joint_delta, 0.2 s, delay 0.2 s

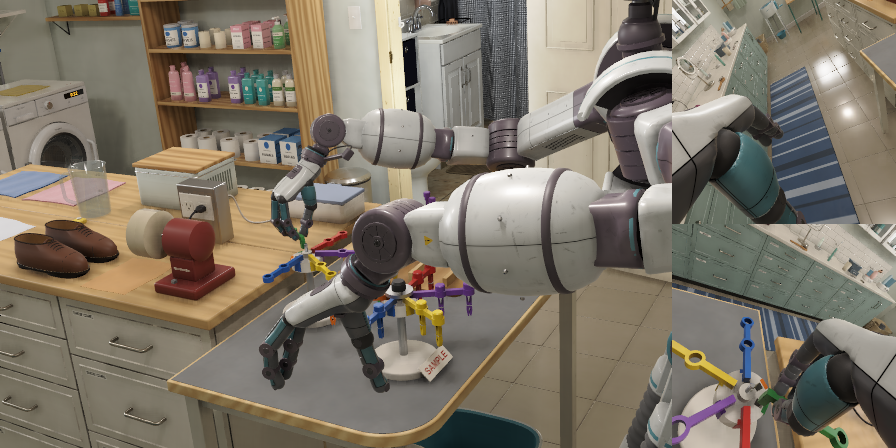R joints 63 37 -42 77 71 -69 -24, 820 -228 206, 0 1 -100, 68 73 1, 4, tips 21 44 152, 29 69 154, 6 68 154. L joints 84 113 -80 123 84 -46 15, 423 601 335, 0 0 -100, -100 0 0, 119, tips 21 14 152, 30 -130 154, 6 -130 154. Torso joints 554. Base. Camera 2 1582 952, 35 -87 -35, -94 -33 -9

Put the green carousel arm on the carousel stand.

R489505503512489519510496t502521492i500485494m501492496 B500500500
